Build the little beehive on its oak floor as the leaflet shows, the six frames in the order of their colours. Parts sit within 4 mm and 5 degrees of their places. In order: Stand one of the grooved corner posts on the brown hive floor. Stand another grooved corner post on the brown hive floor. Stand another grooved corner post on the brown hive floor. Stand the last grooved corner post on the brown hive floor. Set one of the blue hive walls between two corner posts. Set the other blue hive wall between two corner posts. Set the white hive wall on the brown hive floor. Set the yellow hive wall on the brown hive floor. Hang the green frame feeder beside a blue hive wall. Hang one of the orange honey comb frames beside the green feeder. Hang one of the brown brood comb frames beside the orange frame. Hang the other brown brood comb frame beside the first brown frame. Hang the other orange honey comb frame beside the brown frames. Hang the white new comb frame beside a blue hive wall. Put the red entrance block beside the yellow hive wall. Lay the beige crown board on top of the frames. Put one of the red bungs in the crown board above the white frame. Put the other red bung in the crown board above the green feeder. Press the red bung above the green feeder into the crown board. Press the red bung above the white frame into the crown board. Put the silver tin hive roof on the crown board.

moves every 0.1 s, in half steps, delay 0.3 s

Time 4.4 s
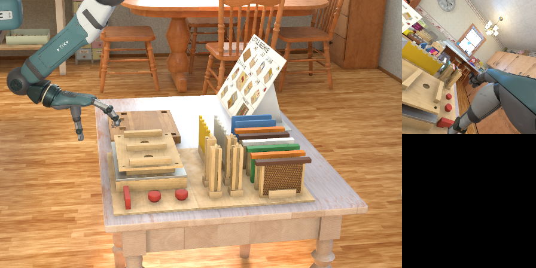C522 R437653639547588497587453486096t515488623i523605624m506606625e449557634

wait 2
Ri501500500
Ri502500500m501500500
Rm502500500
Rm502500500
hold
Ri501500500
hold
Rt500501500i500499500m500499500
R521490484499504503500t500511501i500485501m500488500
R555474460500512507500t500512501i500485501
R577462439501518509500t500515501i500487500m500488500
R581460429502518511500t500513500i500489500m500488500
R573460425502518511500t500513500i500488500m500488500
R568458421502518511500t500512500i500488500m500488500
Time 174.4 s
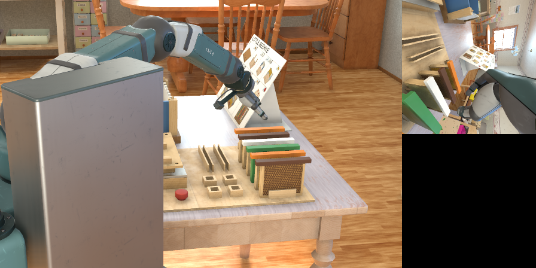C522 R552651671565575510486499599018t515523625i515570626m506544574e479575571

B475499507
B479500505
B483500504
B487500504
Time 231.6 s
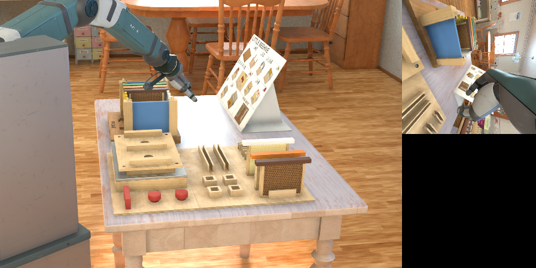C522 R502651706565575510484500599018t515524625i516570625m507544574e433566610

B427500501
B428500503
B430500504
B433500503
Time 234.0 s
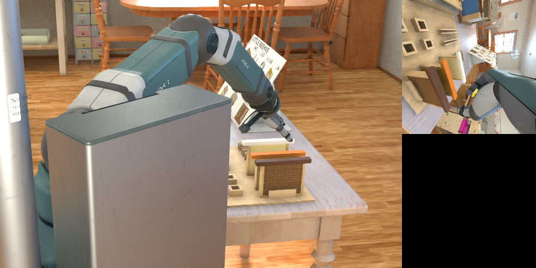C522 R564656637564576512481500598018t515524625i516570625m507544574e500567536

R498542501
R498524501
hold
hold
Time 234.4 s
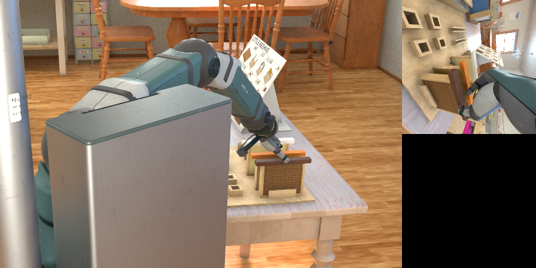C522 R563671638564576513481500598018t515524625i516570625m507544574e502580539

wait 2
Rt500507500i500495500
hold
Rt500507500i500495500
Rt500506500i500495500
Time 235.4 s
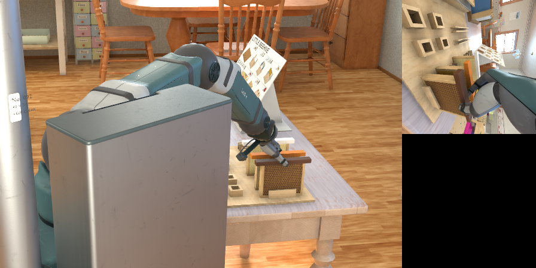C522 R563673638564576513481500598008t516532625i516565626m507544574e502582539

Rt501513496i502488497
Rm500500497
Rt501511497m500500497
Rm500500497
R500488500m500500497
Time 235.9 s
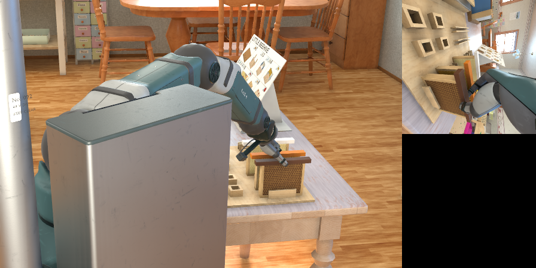C522 R563673638564576513481500598005t515533624i515564625m507544572e502582539

R501470497
R501446497m500500497
R499428498
R500414500m500500497
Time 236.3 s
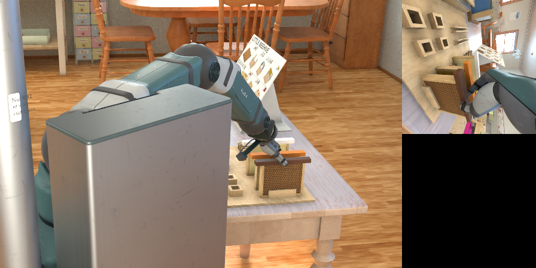C522 R563672638564576513481500598005t516533624i516563625m507544568e502581539

R500406500
R502400499m500501498
R500398500
R496400505
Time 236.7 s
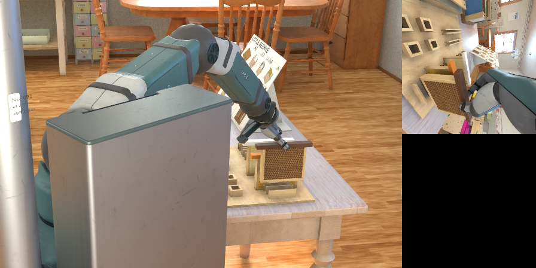C522 R563658638564576513481499598005t516533624i516563625m507544565e501571537

R490404514498498501500
R477430531498494501500
R457470556500490500500
R455500555500490500500
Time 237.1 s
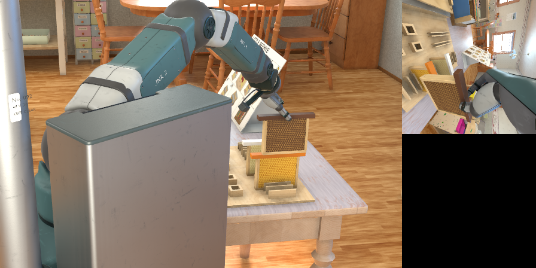C522 R563637638564576513481499598006t516533624i516563625m507545563e498558534

R473506532
hold
R499496498
hold
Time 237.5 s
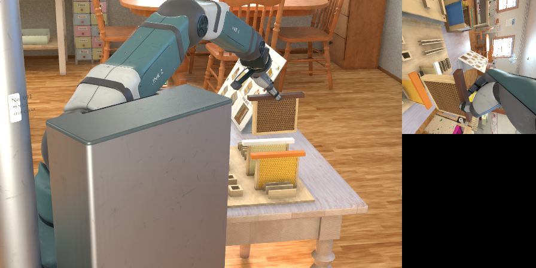C522 R556629647563576516475500597006t516533624i516563625m507545563e495560536

hold
hold
R500500500
hold
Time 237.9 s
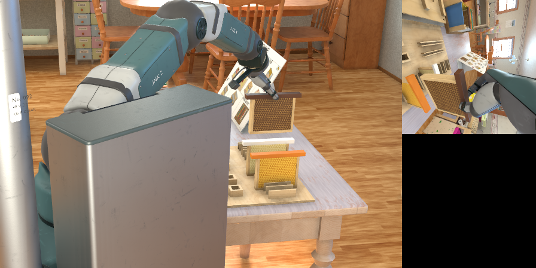C522 R555629648563576516475500597006t516533624i516563625m507545563e495561537

hold
hold
hold
B502500500
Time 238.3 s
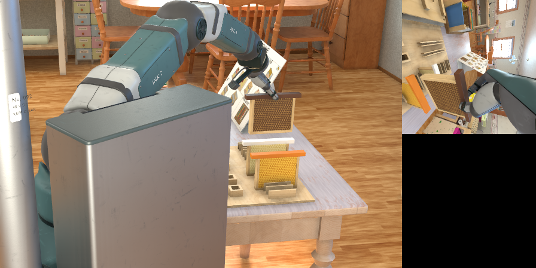C522 R555629649563576516475500597006t516533624i516563625m507545563e495561537

B507500500
B514500500
B521500499
B529500498
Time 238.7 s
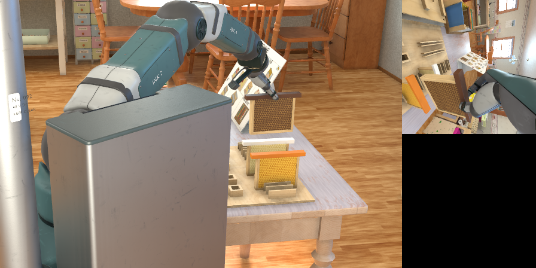C522 R555629649563576516475500597006t516533624i516563625m507545563e494561537

B536500498
B543500498
B549500498
B554500497
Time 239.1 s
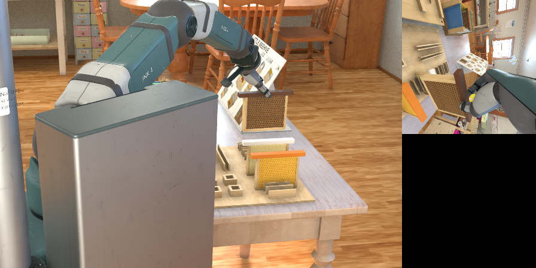C522 R549629654563576516475500597006t516533624i516563625m507545563e489561543

B559500497
B563500497
B567500497
B570500496
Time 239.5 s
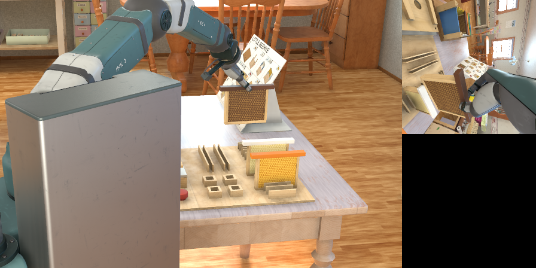C522 R536629669563576516475500597006t516533624i516563625m507545563e475561557

B572500496
B573500496
B574500497
B574499496
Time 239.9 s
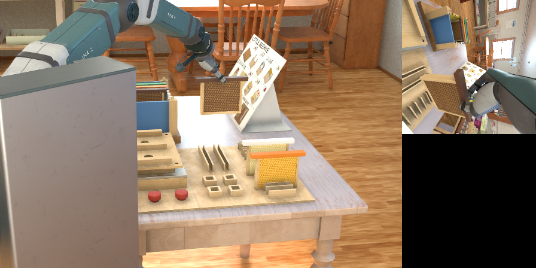C522 R519629688563576515476500597006t516533624i516563625m507545563e457561578

B573499496
B571500498
B568500500
R499498498 B565500498
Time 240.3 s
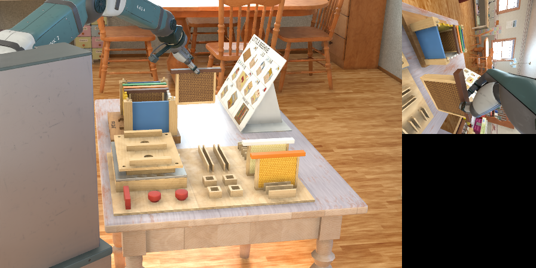C522 R500629710563576515477500597006t516533624i516563625m507545563e437561600

B561500496
B556500497
B551500497
B546500498
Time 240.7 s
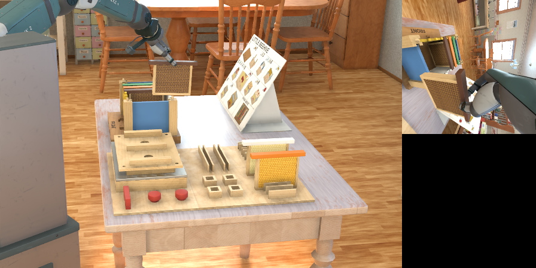C522 R481629731563576514478500598006t516533624i516563625m507545563e418561622

B539500498
B532500498
B525500499
B518500499
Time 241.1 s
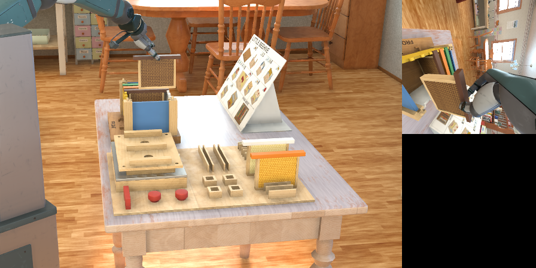C522 R468629747563576514479500598006t516533624i516563625m507545563e403561638

B510500500
hold
hold
R499510506503500501500
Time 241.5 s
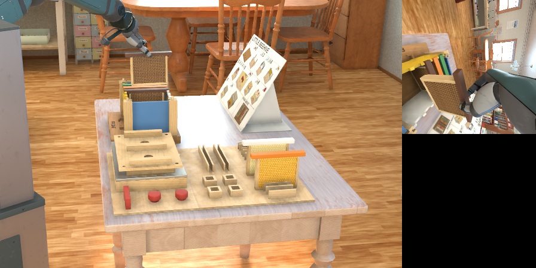C522 R461629756564576513479500598006t516533624i516563625m507545563e396561647

R494524513
R494532513502500499500
R498530504
R499530498502500499500
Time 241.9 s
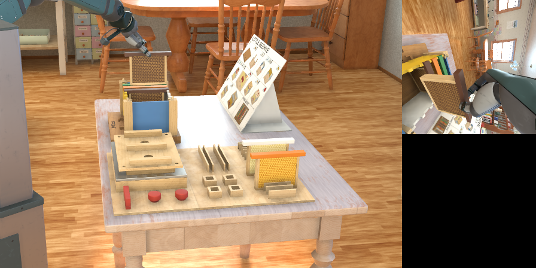C522 R461629756563576514479499598006t516533624i516563625m507545563e396562647

R499530498
R500530500
R502528499
R502516499
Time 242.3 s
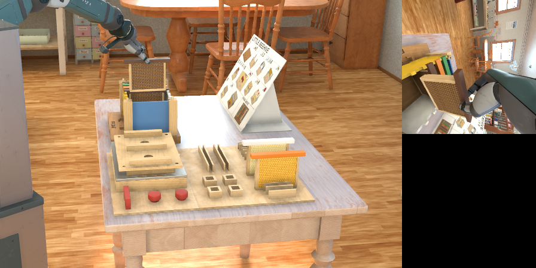C522 R460636758564576515479498598006t516533624i516563625m507545563e396566649

R500504500
hold
hold
R500530500
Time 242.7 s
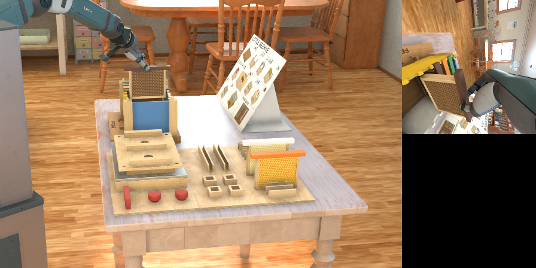C522 R460642758564576515479498598006t516533624i516563625m507545563e397569650

R502560499501502502500
R501574502
R500566504
R498556504
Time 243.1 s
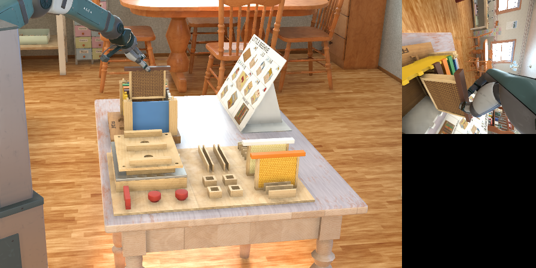C522 R460644758564576515479498598006t516533624i516563625m507545563e397570650

R498544504
R499526503
hold
hold
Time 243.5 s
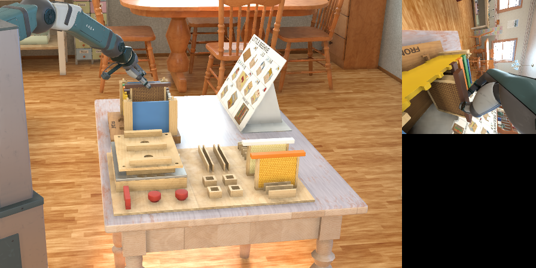C522 R460658759563576515480498598006t516533624i516563625m507545563e398580652

hold
R497502499
R496504498501500502500
R496506500t502510497m500500499
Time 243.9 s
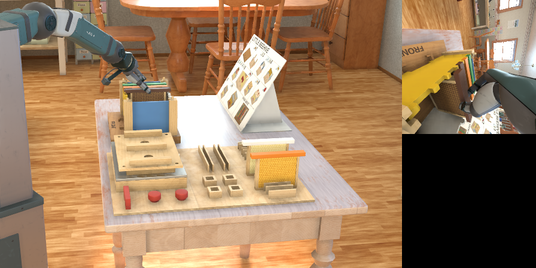C522 R460662759563576515480498598006t516533624i516563625m507545563e398583653

R498506504
R499506503
R500506500
R501504497
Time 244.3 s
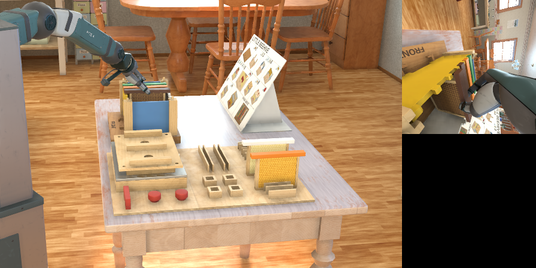C522 R460663759563576515480497598006t516533624i516563625m507545563e398584653

hold
hold
Rt500508498i500492498
Rt500503499i500497499
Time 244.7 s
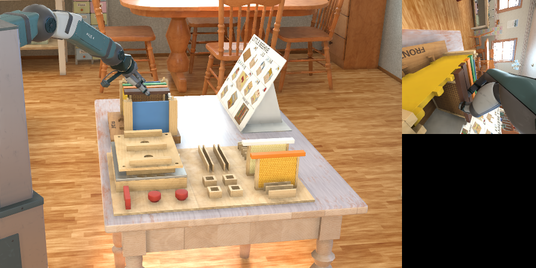C522 R460664759563576515480497598006t517533624i516563625m507545563e398585653

Rt500499500i500501500
Rt501497500i501503500
hold
Rt500499500
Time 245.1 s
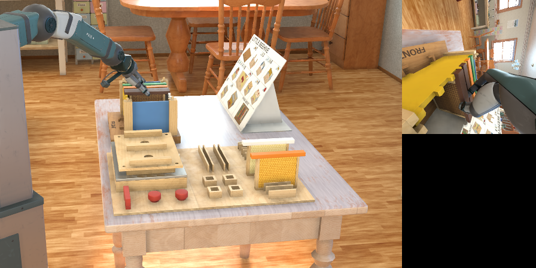C522 R460664759563576515480497598006t516532624i515563625m507545563e398585653

R500500500
R500488500
R500472500i500503501
R500454500500500500500
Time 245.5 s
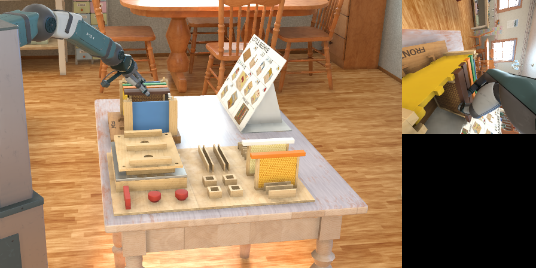C522 R460664759563576515480497598009t517530624i516564625m507545563e398585653

R505444497t499499500i499500500m500499504
R521448484500504500500m500498507
R540460470497506499500m500499509
R556480454497508499500t499499500m500500506
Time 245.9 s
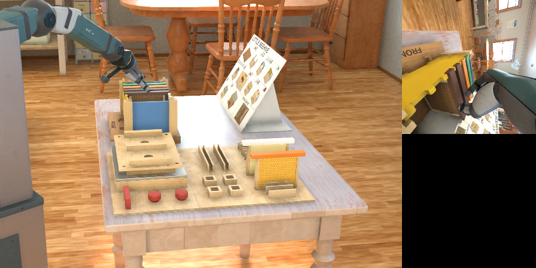C522 R460659759563576515480497598011t517530625i516567626m507545563e397580652

R567496445496510498500i500499500m499501504
R572504437496510498500
R565504439497510499500m500500502
R542502461m500500502
